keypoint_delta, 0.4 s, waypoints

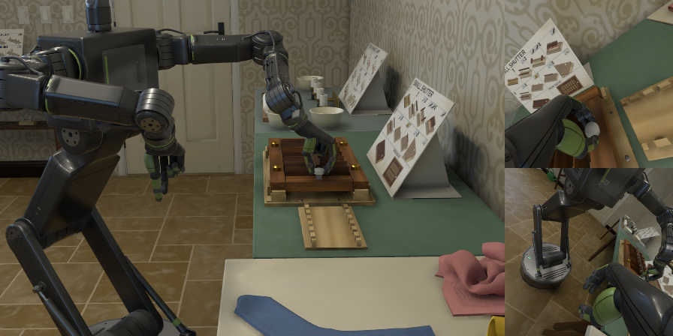R -203 436 1239, 0 100 0, -3 0 100, 26, tips 15 26 124, 23 68 126, 7 67 125, -10 41 66, -21 39 60. L 171 510 1606, -1 100 0, -98 -1 -20, 21, tips 16 -28 124, 24 -64 125, 6 -64 125, -9 -40 59, -21 -39 54. Base. Camera 588, -1 30 95, 100 2 0

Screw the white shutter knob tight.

R501500500500501504500501495t500500500i500500500m500499500r500500500l500500500 L501501500517500523481500479t502478492i498511497m501509496r499498497l500499499 B500500500
